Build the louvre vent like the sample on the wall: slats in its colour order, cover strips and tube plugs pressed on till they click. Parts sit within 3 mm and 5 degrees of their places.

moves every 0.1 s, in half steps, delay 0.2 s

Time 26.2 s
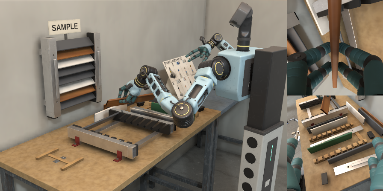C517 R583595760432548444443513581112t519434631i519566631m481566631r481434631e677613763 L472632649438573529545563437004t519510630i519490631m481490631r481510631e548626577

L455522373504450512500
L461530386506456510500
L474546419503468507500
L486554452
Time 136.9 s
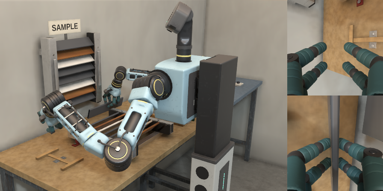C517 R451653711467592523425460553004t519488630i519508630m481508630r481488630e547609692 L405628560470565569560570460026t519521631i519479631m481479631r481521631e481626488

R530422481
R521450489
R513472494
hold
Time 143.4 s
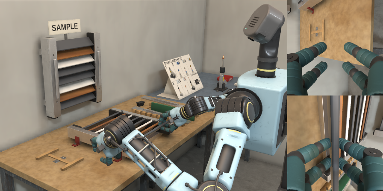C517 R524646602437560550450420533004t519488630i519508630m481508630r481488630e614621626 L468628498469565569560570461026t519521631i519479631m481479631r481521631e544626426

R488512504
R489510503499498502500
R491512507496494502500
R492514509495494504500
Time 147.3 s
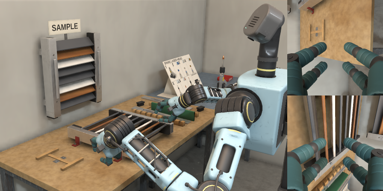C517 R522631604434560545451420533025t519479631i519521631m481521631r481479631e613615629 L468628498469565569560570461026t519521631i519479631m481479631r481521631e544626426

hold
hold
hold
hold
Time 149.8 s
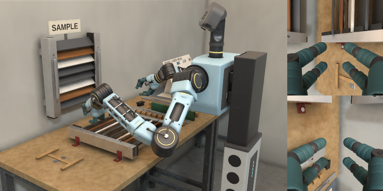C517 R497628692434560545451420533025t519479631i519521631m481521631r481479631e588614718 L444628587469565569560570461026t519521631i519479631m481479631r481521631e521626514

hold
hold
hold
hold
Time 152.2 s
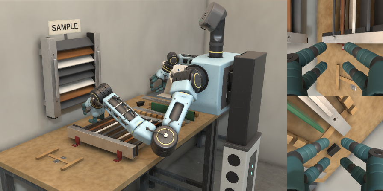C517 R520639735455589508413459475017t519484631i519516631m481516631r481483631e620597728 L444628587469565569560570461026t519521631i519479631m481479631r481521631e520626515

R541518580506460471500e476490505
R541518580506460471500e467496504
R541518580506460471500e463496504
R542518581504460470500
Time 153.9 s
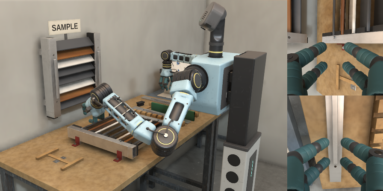C517 R539648773500600499438500422017t519483631i519516631m481516631r481483631e601595728 L444628587469565569560570461026t519521631i519479631m481479631r481521631e521626515

R503576499503500499500
R503588499
R503586499
R503574499
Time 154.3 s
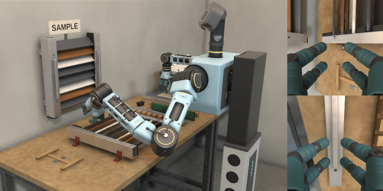C517 R539656773500600500437500422017t519483631i519516631m481516631r481483631e601598727 L444628587469565569560570461026t519521631i519479631m481479631r481521631e520626515

R501560498
R502546497
R502530497
hold
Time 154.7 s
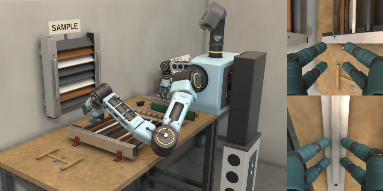C517 R539667773501600500438501422017t519483631i519516631m481516631r481483631e599602726 L444628587469565569560570461026t519521631i519479631m481479631r481521631e520626515

R503504499
Rt500505500i500496500m500496500r500504500
hold
Rt500505500i500495500r500504500
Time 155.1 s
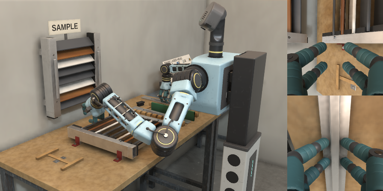C517 R539670773500600501438501422017t519483631i519516631m481516631r481483631e599603726 L444628587469565569560570461026t519521631i519479631m481479631r481521631e521626515

Rt500501500i500495500m500501500r500504500
Rt500505498i500494498m500494498r500506498
Rt500515493i500479490m500479490r500520490
Rt500523487i500467479m500467480r500532480
Rt500525485i500464476m500464476r500535476
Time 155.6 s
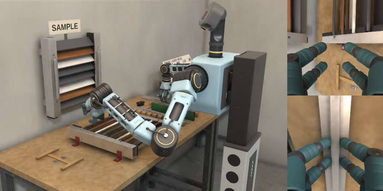C517 R539670773501600501437501422011t519487631i519514631m481514631r481487631e599603726 L444628587469565569560570461026t519521631i519479631m481479631r481521631e520626515

Rt500524486i500465477m500465477r500534477
hold
hold
R501472498
R501442498500500500500e508472510
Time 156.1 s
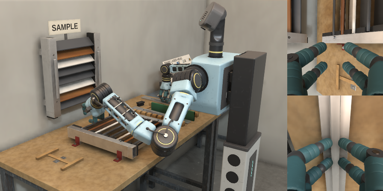C517 R539670773500600501438501422007t519489630i519512630m481512630r481489630e599603726 L444628587469565569560570461026t519521631i519479631m481479631r481521631e520626515

R500400500
R500372496
R494364478
R487370455
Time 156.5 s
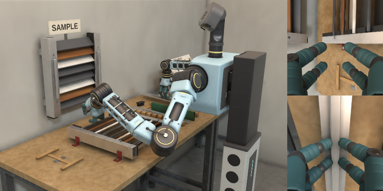C517 R539658773500600501438501422007t519489630i519512630m481512630r481489630e601598728 L444628587469565569560570461026t519521631i519479631m481479631r481521631e520626515

R473396424500498500500
R463424394
R455446373
R453458365498496499500
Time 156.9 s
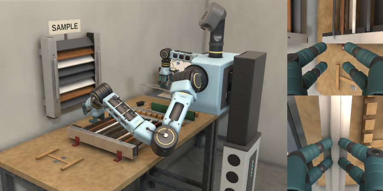C517 R536641763500600501438501421007t519489630i519512630m481512630r481489630e604593729 L444628587469565569560570461026t519521631i519479631m481479631r481521631e520626515

R450462361e479498497
R448466360e468498495
R450470358497498501500e457498493
R450474358497496501500
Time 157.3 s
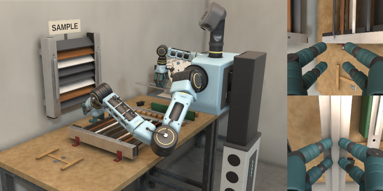C517 R527635743500600501439501421007t519489630i519512630m481512630r481489630e602593728 L444628587469565569560570461026t519521631i519479631m481479631r481521631e520626515

R449480355
R449486355
R449492355500498500500
R448498357499496502500t500523487e425498474
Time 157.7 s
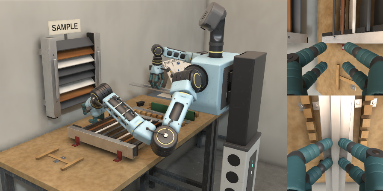C517 R519632721500600501440501420007t519489630i519512630m481512630r481489630e593594727 L444628587469565569560570461026t519521631i519479631m481479631r481521631e520626515

R450504358e422490470
R451510359e419492464
R451516359e415502454
R451520359500496500500e412506445
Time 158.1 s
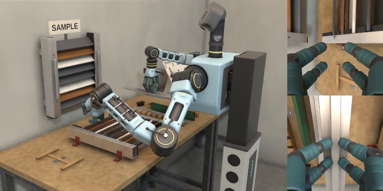C517 R510632699500600501442501419007t519489630i519512630m481512630r481489630e581593722 L444628587469565569560570461026t519521631i519479631m481479631r481521631e520626515

R450524361e411512435
R452526362e415508431
R456530371497498501500
R461536386
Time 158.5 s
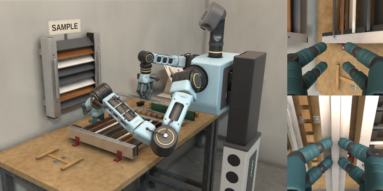C517 R502636677501600501443502418007t519489630i519512630m481512630r481489630e567595713 L443628586469565569560570461026t519521631i519479631m481479631r481521631e520626515

R475548420499498502500
R487554455
R497542482
R500524496
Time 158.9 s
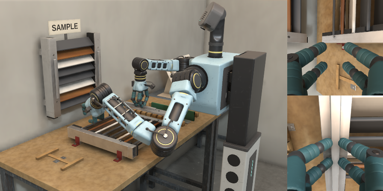C517 R496643662501600501444501417007t519489630i519512630m481512630r481489630e559597704 L443628586469565569560570461026t519521631i519479631m481479631r481521631e521626515

hold
hold
hold
Rt500522488i500465476m500465476
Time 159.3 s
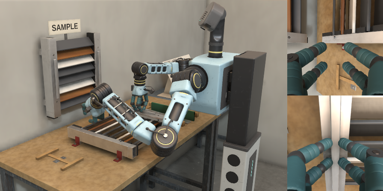C517 R496647661500600501444501417007t519489630i519512630m481512630r481489630e559599704 L443628586469565569560570461026t519521631i519479631m481479631r481521631e520626515

R503500502
R503508502
R503516502499498502500
R503520502
R503520502
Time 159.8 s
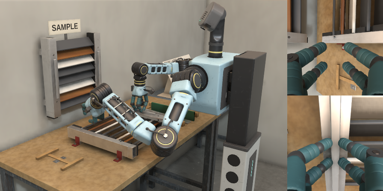C517 R496648661500600501444501417007t519489630i519512630m481512630r481489630e559599704 L443628586469565569560570461026t519521631i519479631m481479631r481521631e521626515

R503516502
R502514501
hold
hold
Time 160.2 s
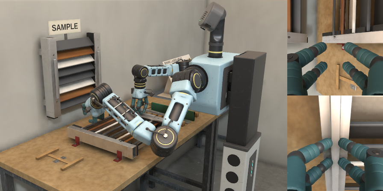C517 R496651662500600501444500417007t519489630i519512630m481512630r481489630e560601704 L443628586469565569560570461026t519521631i519479631m481479631r481521631e520626515

hold
R504508500
R504516500
R504522500
R504528500
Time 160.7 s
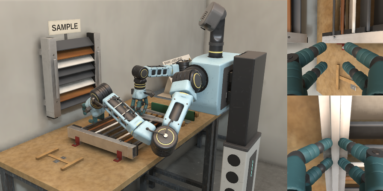C517 R496651662499600500444500417007t519489630i519512630m481512630r481489630e560601704 L444628586469565569560570461026t519521631i519479631m481479631r481521631e520626515

Rt500524487i500466477m500466477
R502526501
R502516501
R502504501
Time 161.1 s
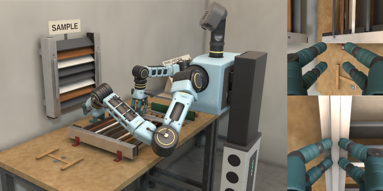C517 R496652662499600500444500417007t519489630i519512630m481512630r481489630e560601704 L444628586469565569560570461026t519521631i519479631m481479631r481521631e520626515

R502502501
R502502501500500500500
hold
hold
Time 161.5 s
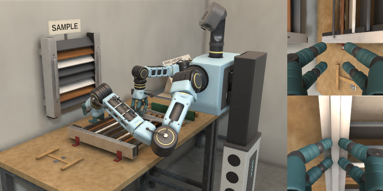C517 R496652662500600500444500417007t519489630i519512630m481512630r481489630e560602704 L444628586469565569560570461026t519521631i519479631m481479631r481521631e520626515

hold
R503498499
R503494499
hold
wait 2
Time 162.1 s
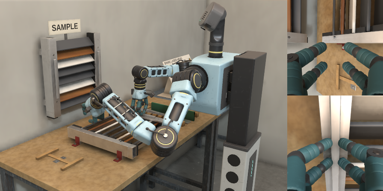C517 R496652662500600500444500417007t519489630i519512630m481512630r481489630e560601704 L443628587469565569560570461026t519521631i519479631m481479631r481521631e520626515

Rt500518491i500473485m500473485r500527485
Rt500506497i500490496m500490496r500510496
Rt500499500i500501500m500501500r500499500
Rt500497500i500503500m500503500r500497500
Rt500496500i500505500m500505500r500496500
R503498502t500492500i500508500m500508500r500492500
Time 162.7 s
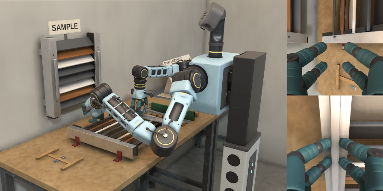C517 R496651662500600500444500417012t519486630i519514631m481514631r481486631e560601704 L443628586469565569560570461026t519521631i519479631m481479631r481521631e521626515

Ri500506500
hold
R502496501
R503472499
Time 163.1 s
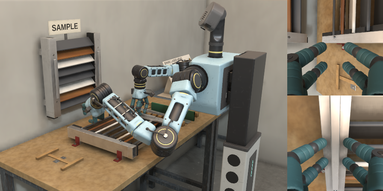C517 R496651662500600500444500417026t519479630i519521631m481521631r481479631e560601704 L443628586469565569560570461026t519521631i519479631m481479631r481521631e520626515

R505444503t500499500r500501500
R514416515502500501500t500504499i500493498m500492498r500508498
R526404534504500505500t500499500i500500501m500500501r500501500
R549412562507500509500t500507499i500490497m500489497r500511497
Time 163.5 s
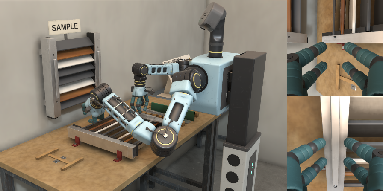C517 R496644662499600500444500417026t519478630i519520630m481521630r481480631e560599705 L443628586469565569560570461026t519521631i519479631m481479631r481521631e520626515

R568430589509502512500t500499501i500503501m500502501r500497501e573472574
R584450608510502515500e599480584
R590466619511502516500e616484583
R595482622511500516500m500503501e632490576
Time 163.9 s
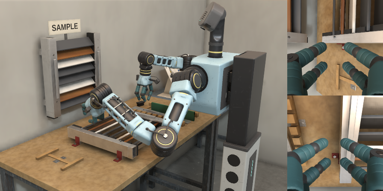C517 R505632674493600504444500417022t519480631i519518630m481518630r481482630e570594715 L443628586469565569560570461026t519521631i519479631m481479631r481521631e521626515

R594498624511500516500
R593518621511500516500
R593534621512502514500
R591548617512502514500
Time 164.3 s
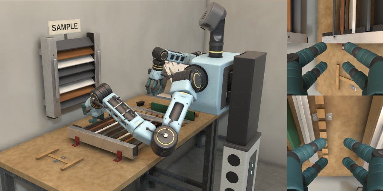C517 R519631693483598510444499417026t519479631i519521631m481520631r481479631e592593726 L444628586469565569560570461026t519521631i519479631m481479631r481521631e521626515

R588554613512502514500
R578552600511500513500
R566544581510500511500
R543528553
